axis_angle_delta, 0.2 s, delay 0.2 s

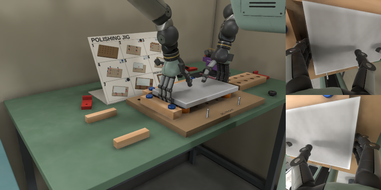R 323 -246 74, 6 28 -96, -17 -94 -29, 114, tips 0 -69 145, 23 64 148, 0 63 148, -23 63 149. L 365 -25 73, -5 -29 -96, -17 -94 29, 120, tips 0 70 145, 23 -68 147, 0 -68 147, -23 -68 147. Base. Camera -146 747 405, 63 -69 -36, -74 -67 0

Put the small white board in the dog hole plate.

right position: 0.5 1.5 0.3; rotation: -0.94 0.28 0.18 0.1; gripper: 11.8; thumb: 0.0 0.0 0.0; index: 0.0 0.3 -0.1; middle: 0.0 0.4 -0.1; ring: 0.0 0.4 -0.1
left position: 0.1 0.8 3.5; rotation: 0.95 -0.24 -0.20 0.2; gripper: 11.9; thumb: 0.0 -0.1 0.0; index: 0.0 0.0 0.0; middle: 0.0 0.0 0.0; ring: 0.0 0.0 0.0
base: 0.0 0.0 0.0
